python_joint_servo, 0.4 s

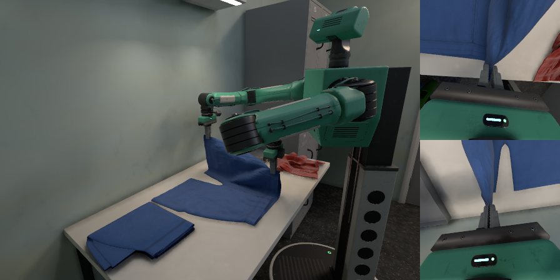R joints 80 33 -80 90 -99 95 -97, 641 -163 228, 0 0 -100, 46 89 0, 2. L joints 81 31 -109 139 67 -72 84, 296 63 137, -6 -15 -99, -45 -88 16, 8. Torso joints 711. Base. Camera 386 1029 572, 19 -94 -29, -98 -19 -4
right.servo_j([1.389, 0.583, -1.389, 1.567, -1.728, 1.652, -1.701])
right.gripper.move(0.002)
left.servo_j([1.416, 0.543, -1.899, 2.427, 1.168, -1.254, 1.467])
left.gripper.move(0.008)
torso.move(0.711)
base.move(0.000, 0.000, 0.000)

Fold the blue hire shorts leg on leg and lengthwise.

right.servo_j([1.428, 0.424, -1.399, 1.407, -1.724, 1.685, -1.700])
right.gripper.move(0.000)
left.servo_j([1.433, 0.720, -1.890, 2.429, 1.248, -1.155, 1.264])
left.gripper.move(0.004)
